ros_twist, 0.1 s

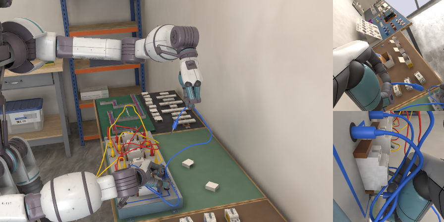R 707 -51 87, 70 49 -51, -46 86 20, 0, tips 21 43 132, 28 69 135, 9 55 78. L 789 -33 378, 1 -3 -100, -48 88 -4, 0, tips 24 -49 134, 28 -65 136, 9 -56 79. Base. Camera 1005 -1167 843, -24 89 -38, 97 24 -4

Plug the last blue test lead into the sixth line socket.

right_twist: {linear: {x: 0.000, y: -0.003, z: -0.028}, angular: {x: 0.00, y: 0.00, z: 0.00}}
right_gripper: {position: 0.000}
right_thumb: {thumb_x: 0.000, thumb_y: 0.000, thumb_z: 0.000}
right_index: {index_x: 0.000, index_y: 0.000, index_z: 0.000}
right_middle: {middle_x: 0.000, middle_y: 0.000, middle_z: 0.000}
left_twist: {linear: {x: 0.000, y: 0.000, z: 0.000}, angular: {x: 0.00, y: 0.00, z: 0.00}}
left_gripper: {position: 0.000}
left_thumb: {thumb_x: 0.000, thumb_y: 0.000, thumb_z: 0.000}
left_index: {index_x: 0.000, index_y: 0.000, index_z: 0.000}
left_middle: {middle_x: 0.000, middle_y: 0.000, middle_z: 0.000}
cmd_vel: {linear: {x: 0.000, y: 0.000}, angular: {z: 0.00}}
